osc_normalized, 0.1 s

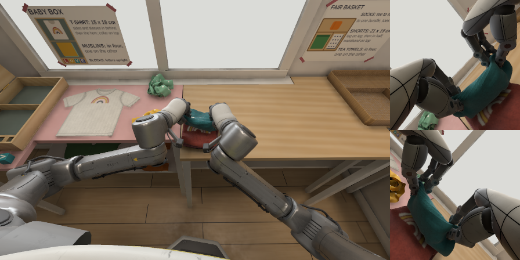R 579 1 990, 48 5 -88, 81 37 46, 1, tips 17 41 135, 26 58 136, 4 58 137, -11 52 132. L 582 116 990, 48 -9 -88, -82 32 -48, 2, tips 16 -38 135, 25 -56 136, 5 -57 137, -12 -51 132. Base. Head 9 52. Camera 129 12 1495, 61 9 -79, 15 -99 0

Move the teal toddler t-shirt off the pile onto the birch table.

[0.045, -0.002, 0.042, 0.003, 0.018, 0.000, 1.00, 0.000, 0.000, 0.000, 0.000, 0.000, 0.000, 0.000, 0.000, 0.000, 0.000, 0.000, 0.000, 0.042, 0.007, 0.043, 0.007, 0.018, 0.001, 1.00, 0.000, 0.000, 0.000, 0.000, 0.000, 0.000, 0.000, 0.000, 0.000, 0.000, 0.000, 0.000, 0.000, 0.000, 0.000, 0.000, 0.000]
